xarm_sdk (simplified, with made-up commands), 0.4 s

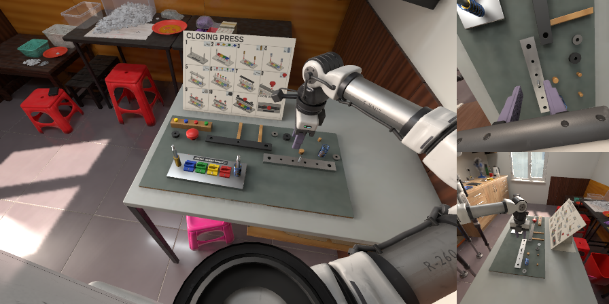R 716 -49 935, 0 0 -100, 99 10 0, 38. Base. Camera 243 22 1414, 60 18 -78, 29 -96 0
arm.set_servo_cartesian([715.6, -48.6, 934.8, -180.0, -0.2, 95.9])
arm.set_gripper_position(292)
base.move(0.0, 0.0, 0.0)

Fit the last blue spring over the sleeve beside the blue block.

arm.set_servo_cartesian([771.8, -134.3, 917.2, -180.2, 0.1, 95.9])
base.move(0.0, 0.1, 0.0)
